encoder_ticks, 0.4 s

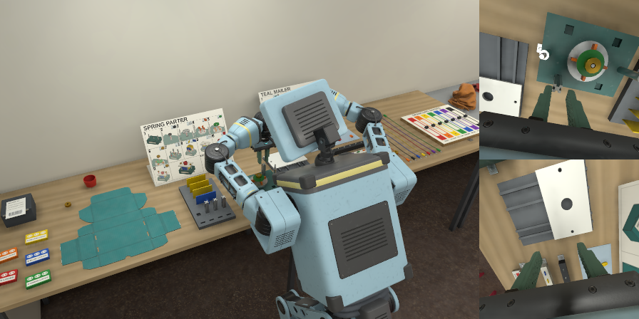R joints 135 31 -89 72 -82 101 -48, 615 -225 980, -1 0 -100, 100 -2 -1, 60. L joints 133 16 -89 85 101 -95 69, 532 39 944, -1 0 -100, 1 100 0, 25. Torso joints 329. Base. Camera -766 738 2002, 74 -33 -58, -42 -91 -1
3587,2405,1031,2863,1120,3194,1504,60,3560,2231,1036,3015,3192,968,2835,25,329,0,0,2048

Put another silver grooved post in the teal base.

3586,2406,1030,2864,1120,3193,1505,60,3597,2372,1060,3129,3229,925,2817,25,329,0,0,2048
